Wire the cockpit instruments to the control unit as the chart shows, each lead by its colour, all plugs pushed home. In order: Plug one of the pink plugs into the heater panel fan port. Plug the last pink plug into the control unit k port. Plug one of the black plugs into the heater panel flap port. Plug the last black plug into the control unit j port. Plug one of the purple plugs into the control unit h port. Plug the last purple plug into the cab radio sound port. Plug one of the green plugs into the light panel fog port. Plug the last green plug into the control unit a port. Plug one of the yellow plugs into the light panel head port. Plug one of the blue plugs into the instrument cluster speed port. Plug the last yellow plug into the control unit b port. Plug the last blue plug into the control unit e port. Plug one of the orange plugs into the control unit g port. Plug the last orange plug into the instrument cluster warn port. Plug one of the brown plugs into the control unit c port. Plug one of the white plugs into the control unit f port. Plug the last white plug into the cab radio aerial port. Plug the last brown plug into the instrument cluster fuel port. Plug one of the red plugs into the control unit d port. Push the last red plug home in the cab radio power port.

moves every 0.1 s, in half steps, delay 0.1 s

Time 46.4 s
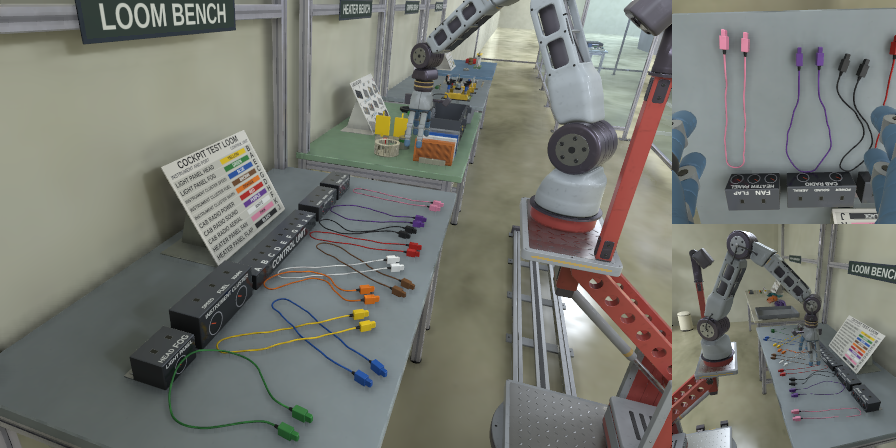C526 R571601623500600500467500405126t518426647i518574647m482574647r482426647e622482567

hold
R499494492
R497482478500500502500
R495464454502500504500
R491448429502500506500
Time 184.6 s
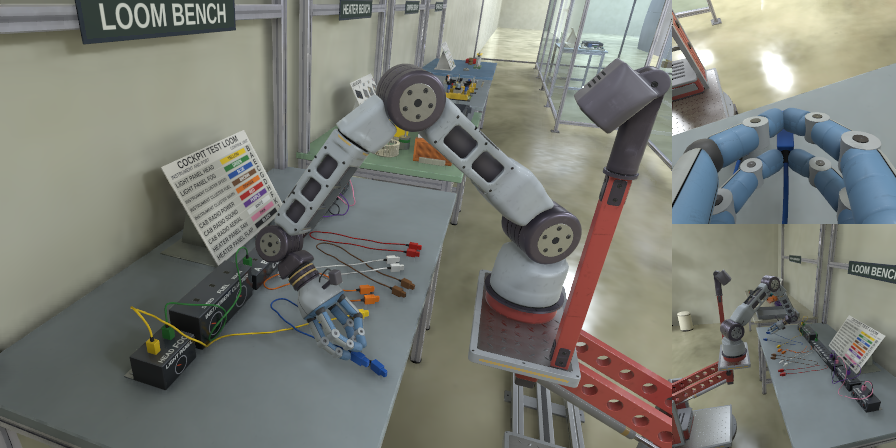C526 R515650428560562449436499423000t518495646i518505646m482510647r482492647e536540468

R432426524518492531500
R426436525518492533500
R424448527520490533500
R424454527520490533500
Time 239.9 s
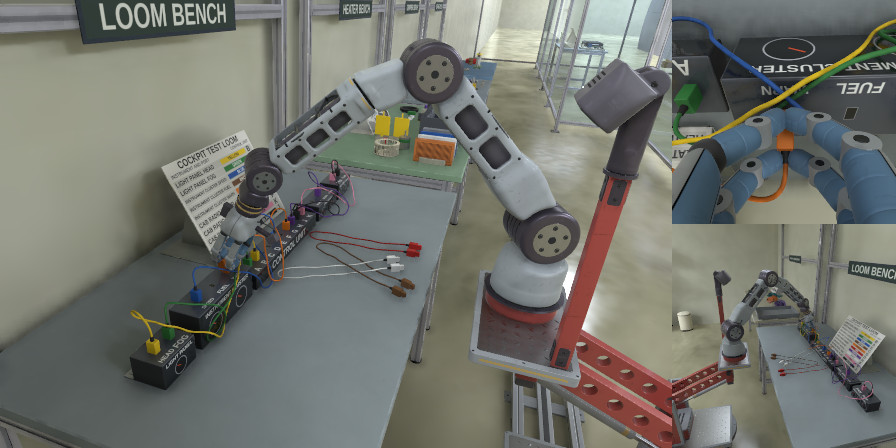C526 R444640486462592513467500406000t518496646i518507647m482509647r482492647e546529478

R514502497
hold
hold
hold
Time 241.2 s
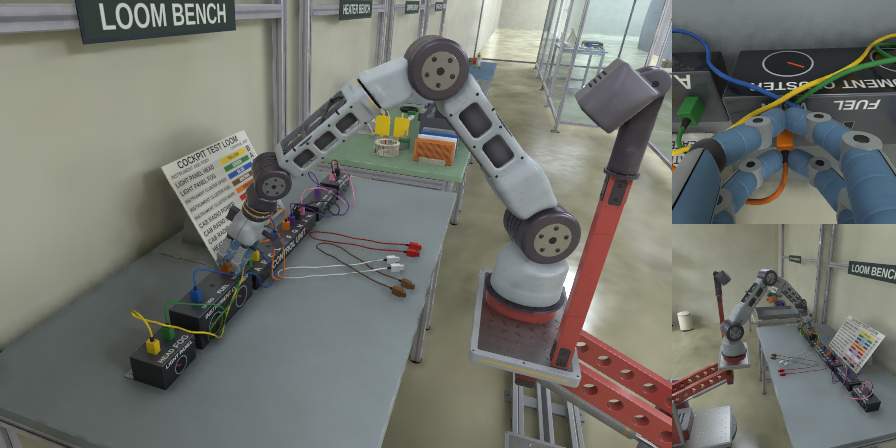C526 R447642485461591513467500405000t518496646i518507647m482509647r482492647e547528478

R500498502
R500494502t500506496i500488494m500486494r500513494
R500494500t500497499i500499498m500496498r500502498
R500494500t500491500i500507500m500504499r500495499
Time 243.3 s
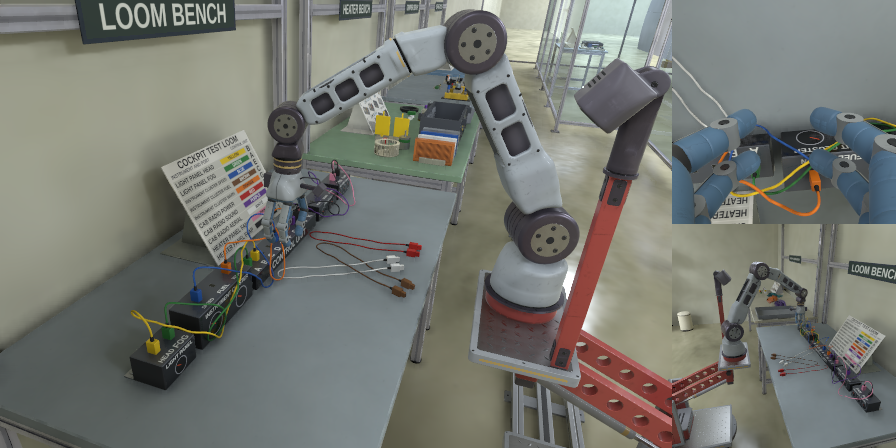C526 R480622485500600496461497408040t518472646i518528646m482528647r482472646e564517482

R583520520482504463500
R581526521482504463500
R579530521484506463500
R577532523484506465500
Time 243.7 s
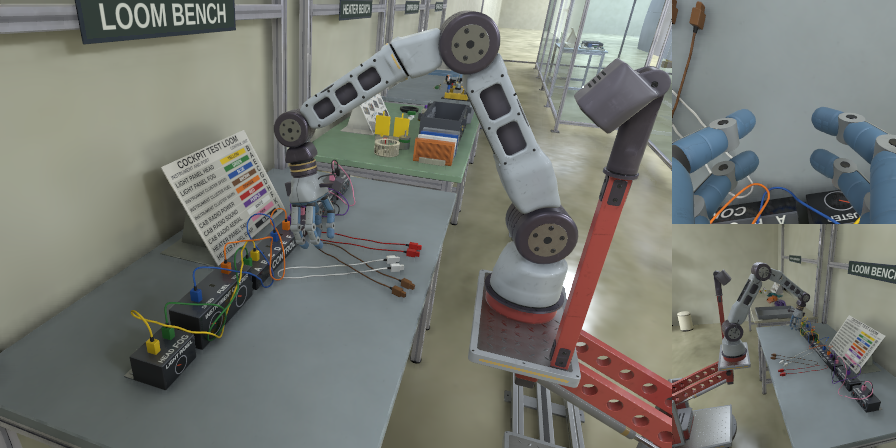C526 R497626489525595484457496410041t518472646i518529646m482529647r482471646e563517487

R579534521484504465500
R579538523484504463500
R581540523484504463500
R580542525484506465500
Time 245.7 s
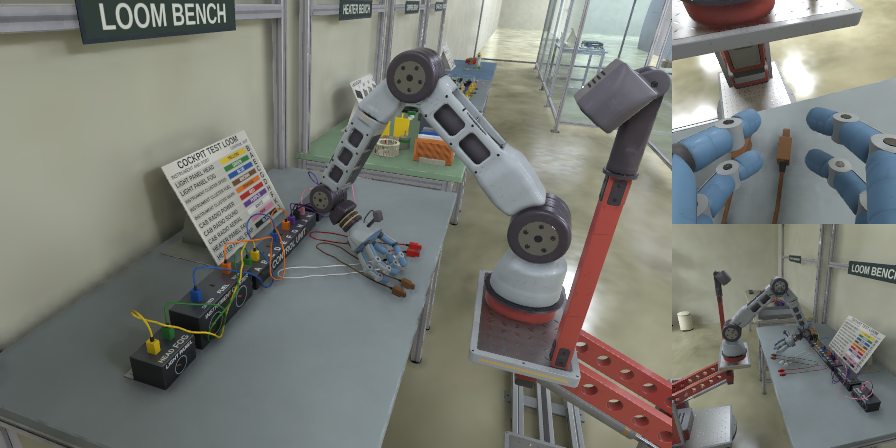C526 R543655503567557452441500419030t518477646i518523646m482523647r482476646e545537512

R504548502500518500500t500505499i500492498m500491498r500508498
R504532498t500502500i500498500m500498500r500501500
R504516496t500504501i500496501m500496501r500503501
R506506494t500503501i500497501m500497501r500502501
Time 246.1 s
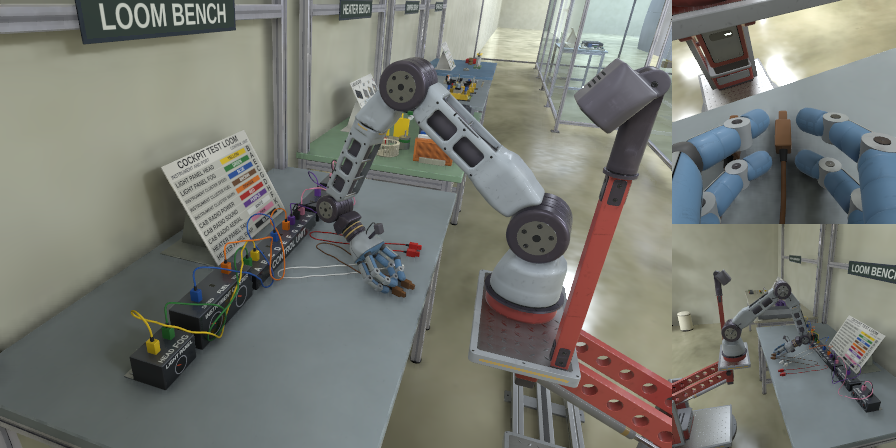C526 R544663503561557445433500426019t518482646i518517646m482517646r482482646e543542518

Rt500504500i500496500m500496500r500504500
Rt500506500i500495500m500495500r500505500
Rt500505500i500495500m500495500r500504500
Rt500505500i500495500m500495500r500504500
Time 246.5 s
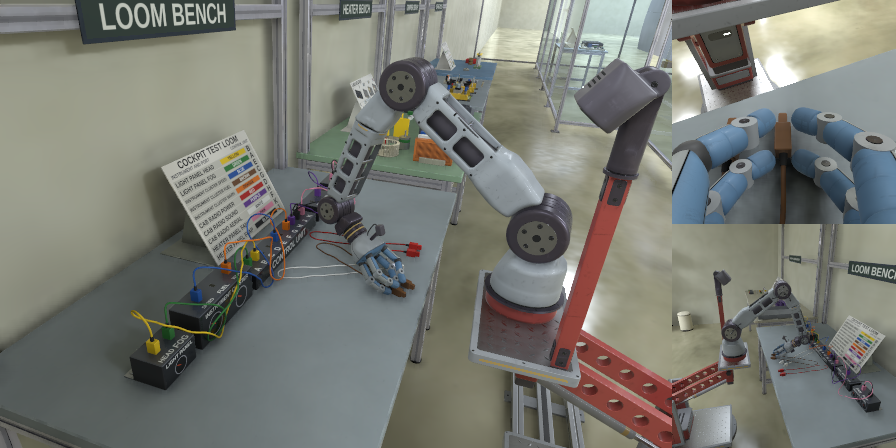C526 R545664502561557445433500426009t518488647i518513647m482513647r482486646e542542518

Rt500505500i500495500m500494500r500504500
Rt500505500i500495500m500494500r500504500
Rt500505500i500495500m500494499r500505500
Rt500501499i500498499m500496498r500502499
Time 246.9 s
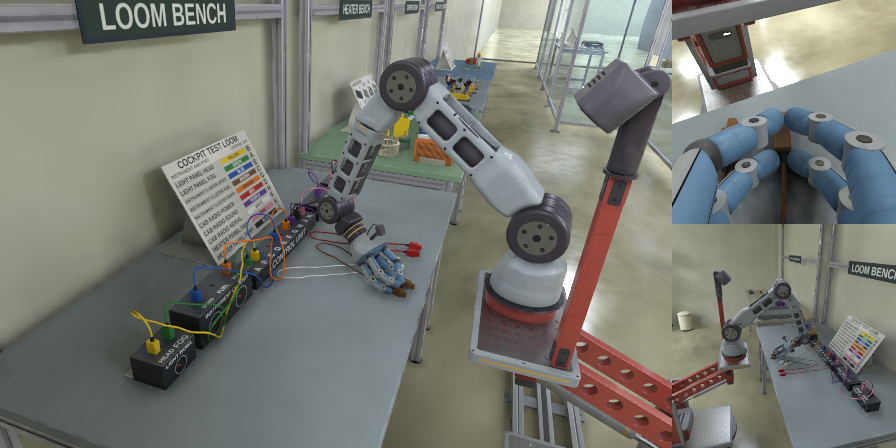C526 R544663502561557445433500426000t518493647i518508647m482509648r482489647e543542518

Rt500504497i500493496m500492496r500507497
R500500502t500503498i500495497m500493497r500505497
R498492502t500508497i500489495m500487495r500512495
R498480502t500512495i500483492m500481491r500517492
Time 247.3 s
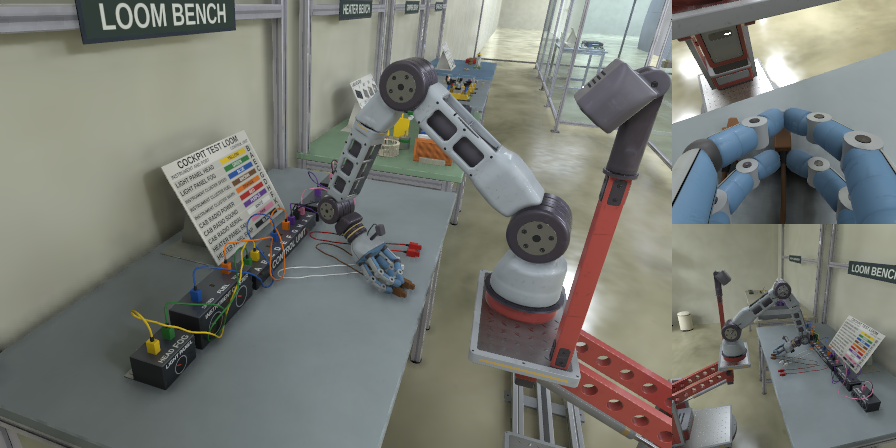C526 R544663502561557445433500426000t518494646i518506646m482508647r482490646e543542518

R496470504r500518492
R496464506
R496470504
R498478502
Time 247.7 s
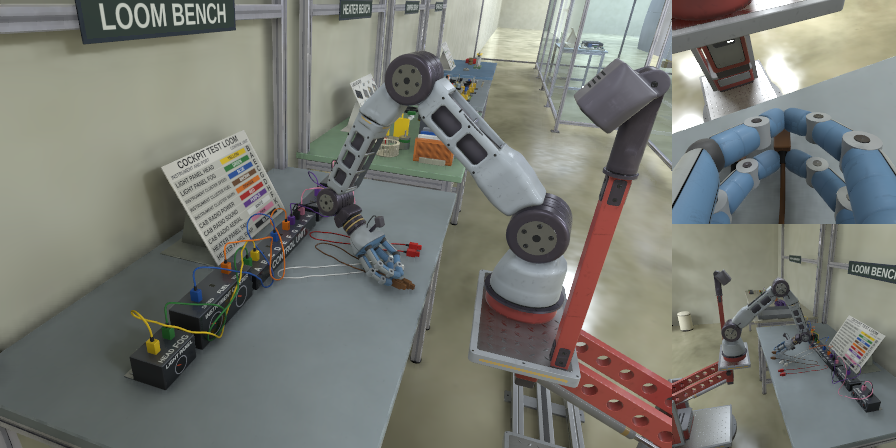C526 R544657503561557445433500426000t518495646i518506646m482507647r482490646e545539516

hold
hold
R500500500
hold
hold
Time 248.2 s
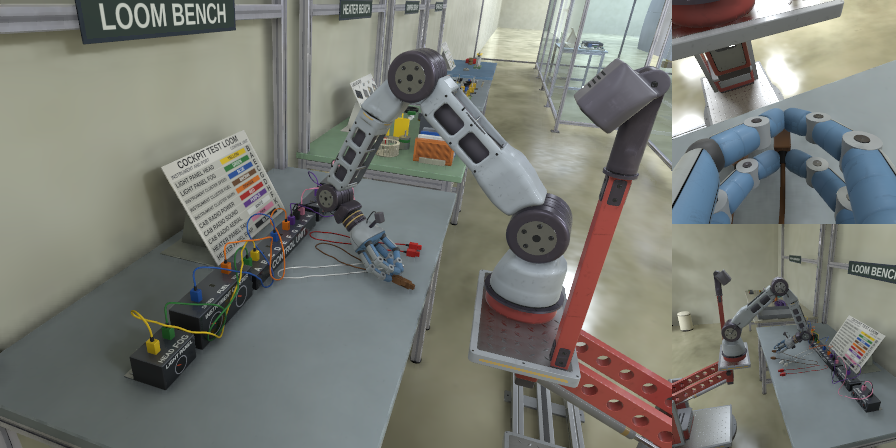C526 R543655503561557445433500426000t518495646i518506646m482507647r482490646e547537516

R494488502502500502500
R488472503505498508500
R472450506509494517500
R451436511512492523500
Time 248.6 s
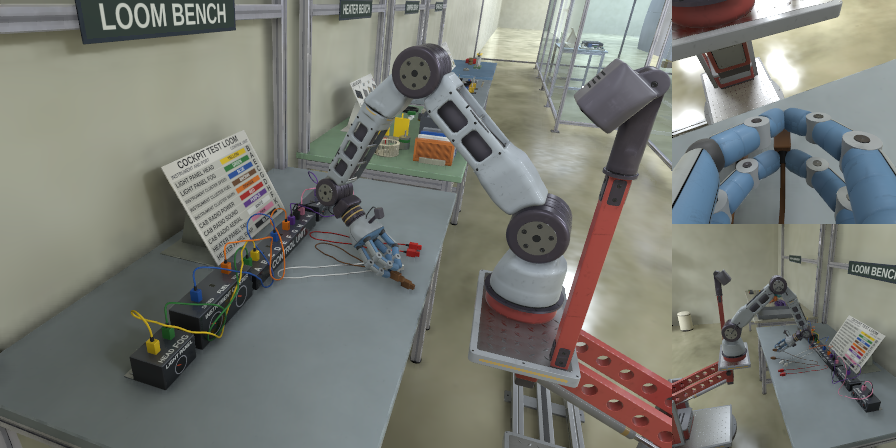C526 R542652504559561447434499425000t518495646i518506646m482507647r482490646e549535514

R433434516516492529500
R425444519520490531500
R421458519520490533500
R417468518520490533500
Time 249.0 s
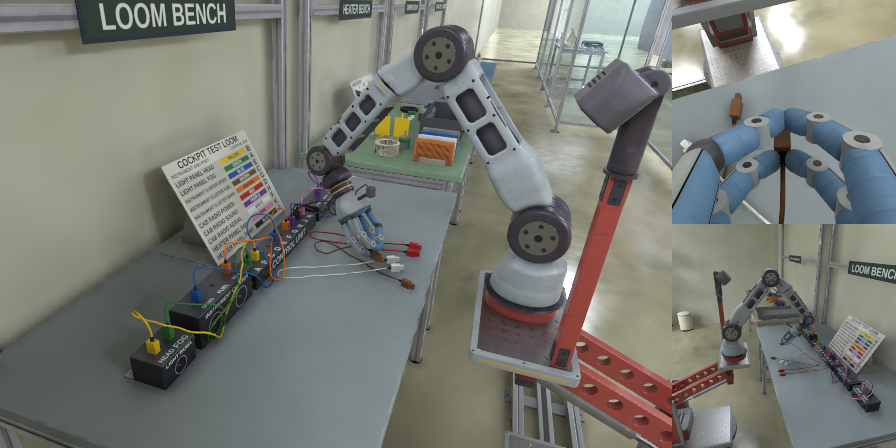C526 R527640508548578460440496420000t518495646i518506646m482507647r482490646e557524507

R418474521518490533500
R421480519520490533500
R423484519520490533500
R421484519520490533500
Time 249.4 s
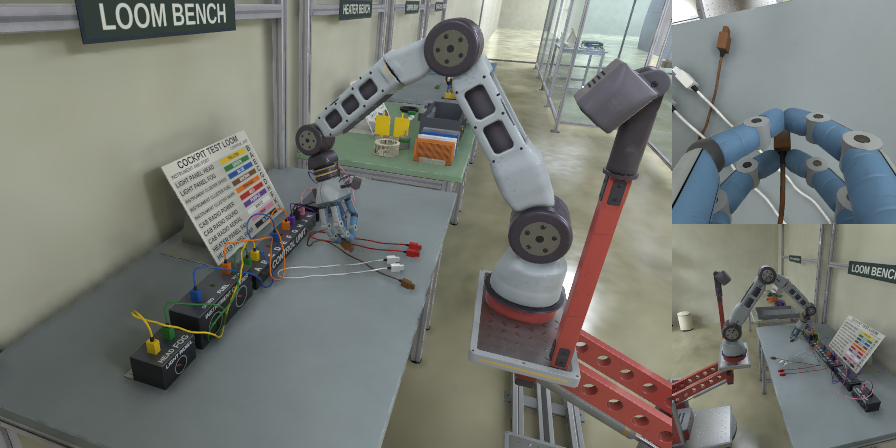C526 R510635512530592474447494415000t518495646i518506646m482507647r482490646e561521502

R420486521520490533500
R421486519520490535500
R420490521520490535500
R418492521520490535500
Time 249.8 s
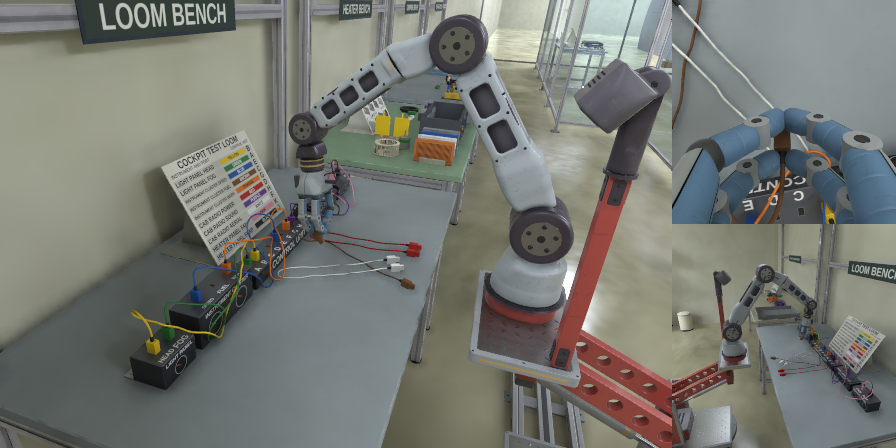C526 R493632517509599489455494411000t518495646i518506646m482507647r482490646e562519498

R414498522520492533500
R412502524520492533500
R410512526518490533500
R412522526518490531500
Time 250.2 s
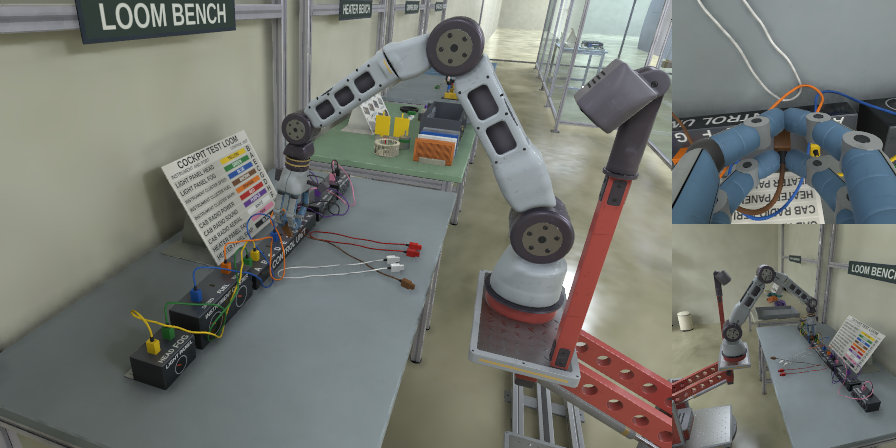C526 R474632522486599503462497407000t518495646i518506646m482507647r482490646e561520497

R424532523514494525500
R441534518509496517500
R461530513
R475524508502498504500
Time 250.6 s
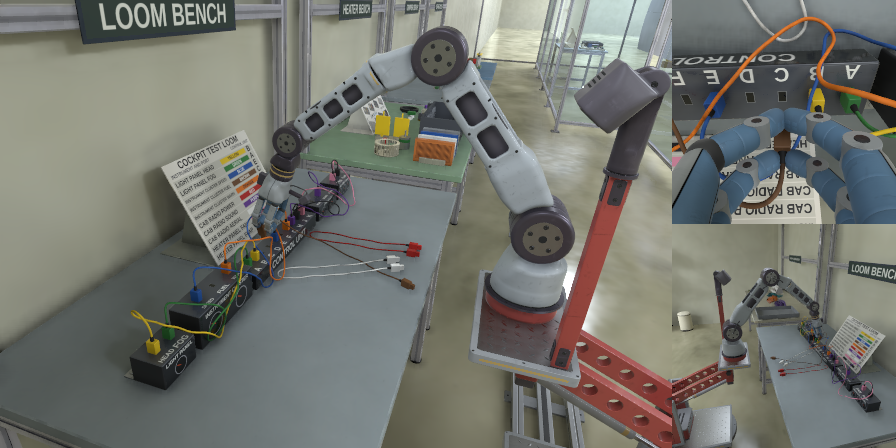C526 R459638527471595510467499406000t518495646i518506646m482507647r482490646e554525498

R488512505
hold
hold
R508518497502502504500
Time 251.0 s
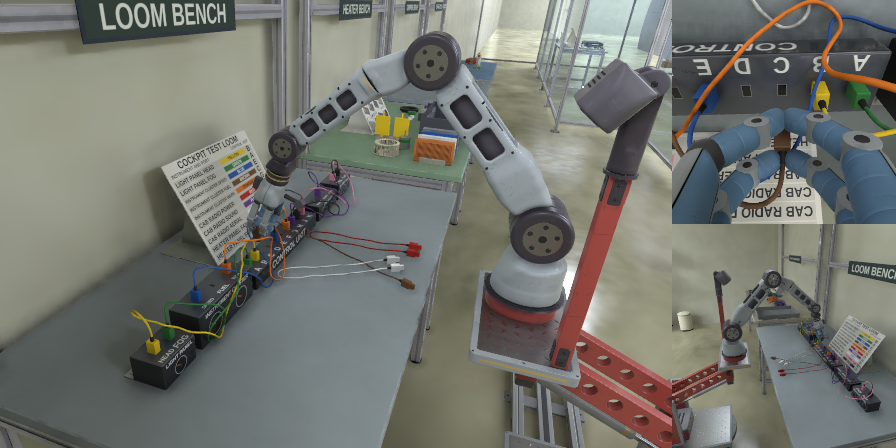C526 R457640528470595510468499405000t518495646i518506646m482507647r482490646e551527499

R516534495502502506500
R516538495502500504500
R510530497
R504520498
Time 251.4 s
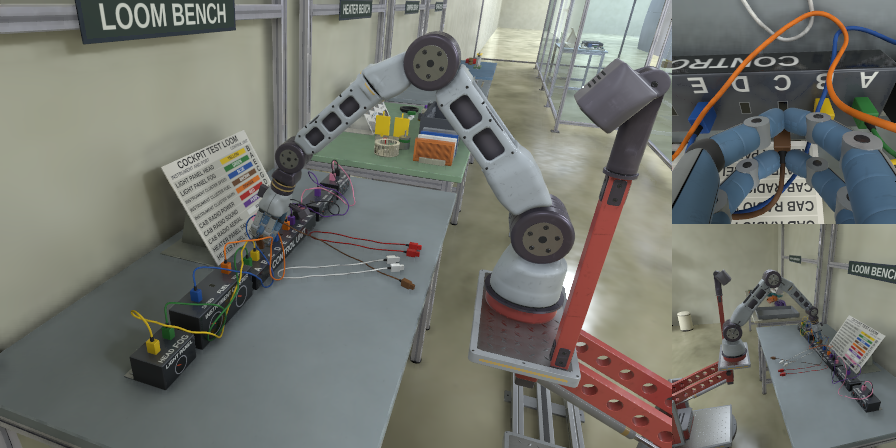C526 R459646527467594511467500406000t518495646i518506646m482507647r482490646e551528499

R498512500
R494506502
R490506503
R490504503
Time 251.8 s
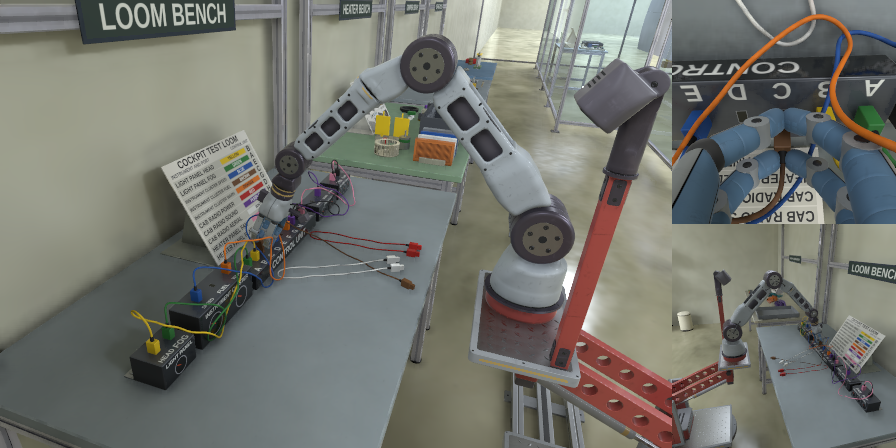C526 R459649527467594511467500406000t518495646i518506646m482507647r482490646e549529499

R490506503
R494508502
R500510500
R510506497
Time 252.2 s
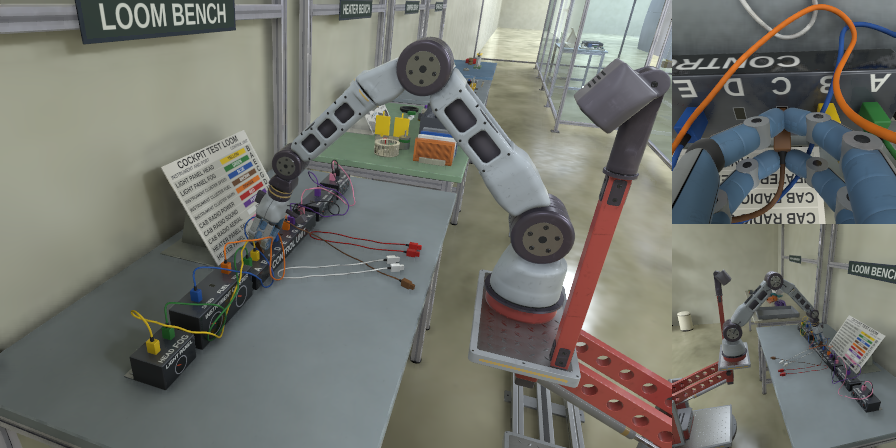C526 R457650527467594511467500406000t518495646i518506646m482507647r482490646e548530500

R518502493
R522502493
R520504493
R514504497
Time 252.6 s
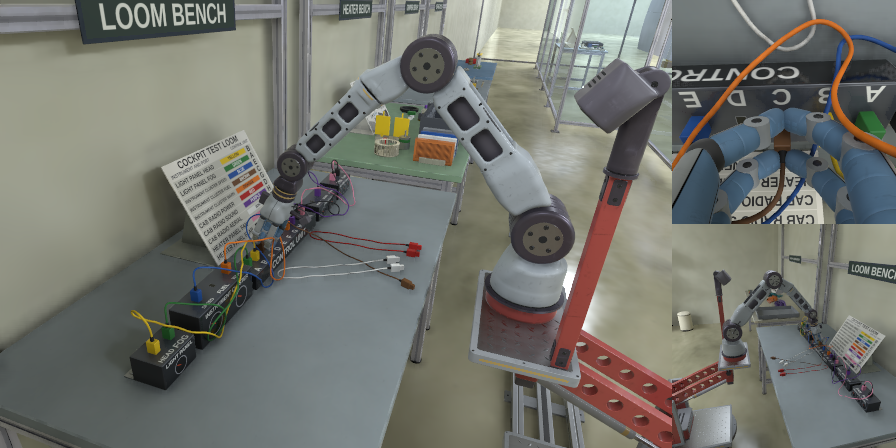C526 R460650526466594511467500406000t518495646i518506646m482507647r482490646e549529499

hold
hold
R502504500
hold
R502510500
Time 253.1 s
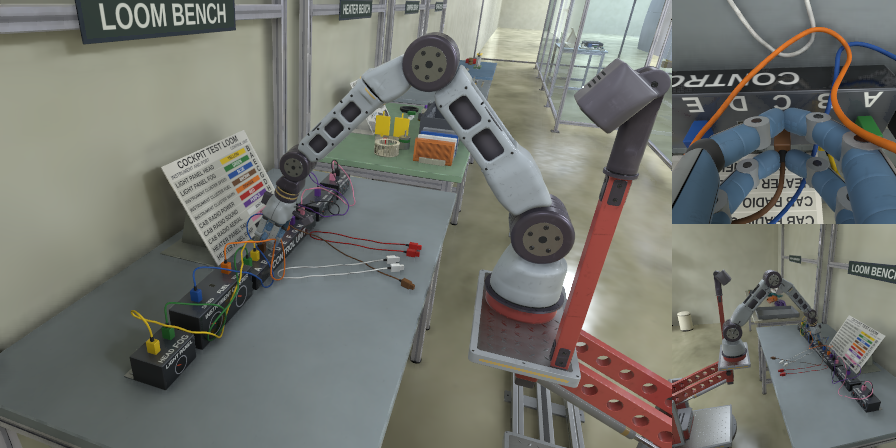C526 R461650526466594511467499406000t518495646i518506646m482507647r482490646e550528499

R504516498
R504522498
R504524498
R504526500
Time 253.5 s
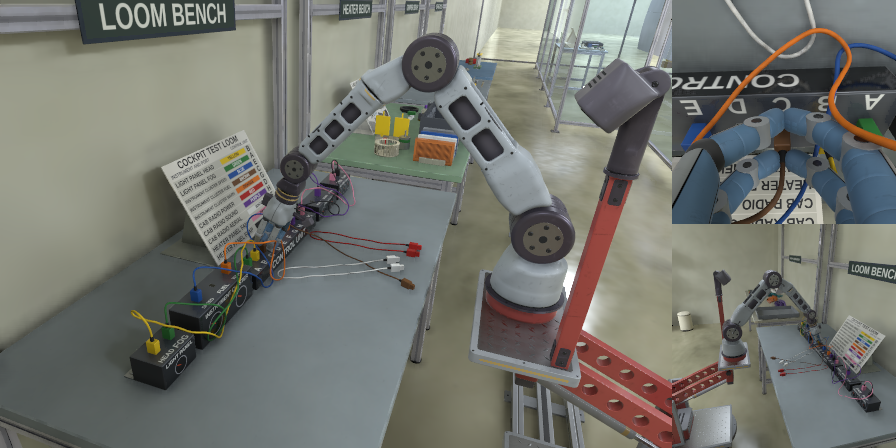C526 R461651526466593511467499406000t518495646i518506646m482507646r482490646e550528499

R504522500
R504524500
hold
hold
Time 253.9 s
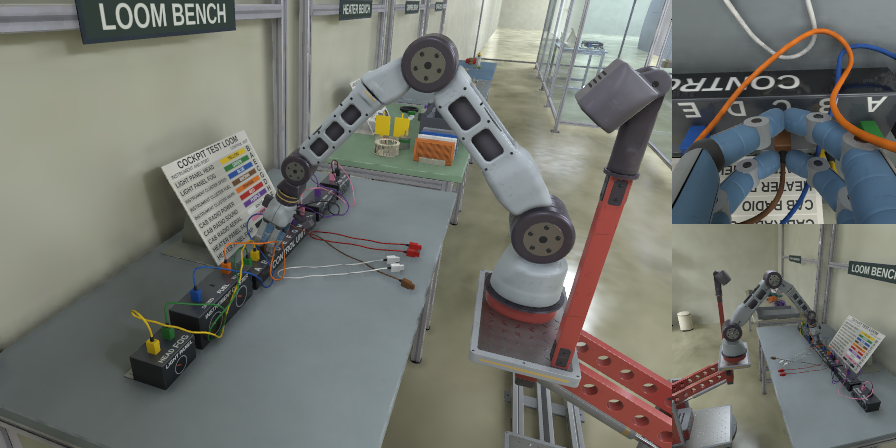C526 R461651526465593512467499406000t518495646i518506646m482508646r482490646e549529499

R502510500
R500498500m500482492r500517493
R500494500t500506497i500489495m500488495r500512495
R500494500t500498499i500500498m500498498r500503498
R500494500t500492500i500507500m500506500r500497500
